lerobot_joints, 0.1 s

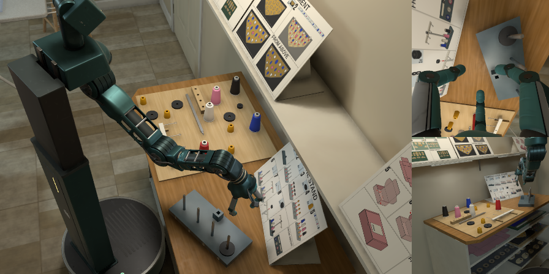R joints 76 51 72 18 -83 156, 261 -575 169, 3 -5 -100, -67 74 -6, 65, tips 0 -41 152, 35 20 152, -35 20 152. Torso joints 640. Base. Camera -432 -1073 1440, 48 48 -74, 74 -68 4
{"j1.pos": 76.1, "j2.pos": 50.6, "j3.pos": 71.8, "j4.pos": 18.5, "j5.pos": -82.8, "j6.pos": 156.1, "grip.pos": 44, "thumb_x.pos": 0.0, "thumb_y.pos": -40.8, "thumb_z.pos": 151.9, "index_x.pos": 35.0, "index_y.pos": 20.2, "index_z.pos": 152.0, "middle_x.pos": -35.1, "middle_y.pos": 20.2, "middle_z.pos": 152.1, "t1.pos": 639.8, "forward.pos": 0.0, "left.pos": 0.0, "turn_left.pos": 0.0}

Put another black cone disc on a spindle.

{"j1.pos": 71.4, "j2.pos": 48.4, "j3.pos": 78.8, "j4.pos": 19.2, "j5.pos": -86.6, "j6.pos": 157.6, "grip.pos": 44, "thumb_x.pos": 0.0, "thumb_y.pos": -40.9, "thumb_z.pos": 151.9, "index_x.pos": 35.2, "index_y.pos": 20.6, "index_z.pos": 152.1, "middle_x.pos": -34.7, "middle_y.pos": 19.9, "middle_z.pos": 152.4, "t1.pos": 639.8, "forward.pos": -0.2, "left.pos": 0.0, "turn_left.pos": 0.0}
